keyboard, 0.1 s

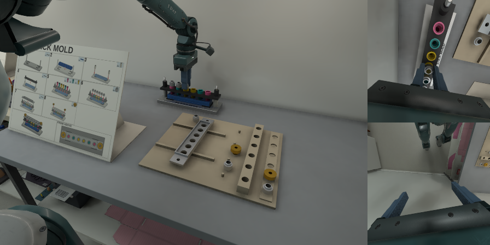R 61 -67 -117, 0 100 0, 8 0 100, 110. L 8 341 802, 0 100 0, -40 0 -92, 21. Base. Camera 425, 0 54 84, 100 0 0

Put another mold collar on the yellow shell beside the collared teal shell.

L> z13
